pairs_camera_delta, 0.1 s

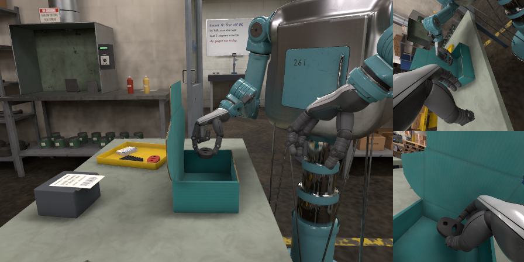R 27 57 798, -9 98 -20, -99 -7 7, 22, tips 16 20 124, 15 71 125, 6 45 63. L 219 45 502, -32 95 6, 45 21 -87, 60, tips 15 -10 125, 21 -84 125, 4 -85 125. Base. Camera 370, -2 -97 -25

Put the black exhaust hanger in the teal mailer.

R: position x=-2 y=+11 z=-45 rotation rx=+2.4 ry=-0.4 rz=-3.8 grip=-15 thumb thumb_x=+1 thumb_y=+13 thumb_z=-2 index index_x=+1 index_y=-12 index_z=-3 middle middle_x=+0 middle_y=+0 middle_z=+0 | L: position x=+0 y=+0 z=+0 rotation rx=+0.1 ry=+0.0 rz=+0.0 grip=+1 thumb thumb_x=+0 thumb_y=+0 thumb_z=+0 index index_x=+0 index_y=+0 index_z=+0 | base forward=+0 left=+0 turn_left=+0.0
